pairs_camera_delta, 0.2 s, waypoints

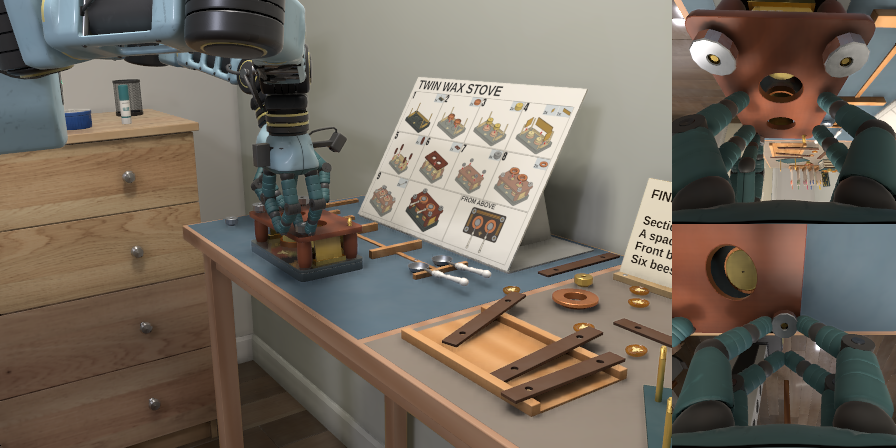R -63 1 1014, 3 96 27, 51 21 -83, 18, tips 18 -17 130, 19 18 131, -19 6 127, -19 -5 127. L -61 -36 1125, 27 95 -16, 86 -16 48, 61, tips 19 38 131, 19 -39 131, -19 -38 131, -19 38 131. Base. Camera 1179, -3 -96 -27

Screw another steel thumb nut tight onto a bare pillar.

R: position x=-2 y=-3 z=+12 rotation rx=+1.1 ry=+34.6 rz=+9.8 grip=-15 thumb thumb_x=+0 thumb_y=+14 thumb_z=-6 index index_x=+0 index_y=-25 index_z=-12 middle middle_x=+0 middle_y=-12 middle_z=-6 ring ring_x=+0 ring_y=+12 ring_z=-6 | L: position x=+1 y=+12 z=+4 rotation rx=-0.3 ry=+0.0 rz=-0.1 grip=-1 thumb thumb_x=+2 thumb_y=+2 thumb_z=+0 index index_x=+0 index_y=+2 index_z=+1 middle middle_x=+0 middle_y=+0 middle_z=+0 ring ring_x=+0 ring_y=+1 ring_z=+0 | base forward=+0 left=+0 turn_left=+0.0
